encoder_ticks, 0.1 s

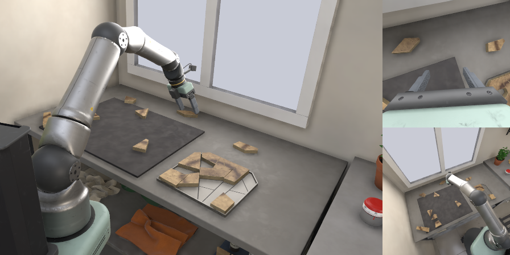R joints 2 45 -13 74 -13 48 32, 699 -180 105, 18 -36 -92, -58 -79 19, 83. Torso joints 532. Base. Camera -553 -440 685, 87 17 -46, 22 -97 6
2066,2558,1901,2893,1900,2594,2409,83,532,0,0,2048

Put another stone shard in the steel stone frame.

2024,2641,1856,2763,1905,2613,2536,83,532,0,0,2048
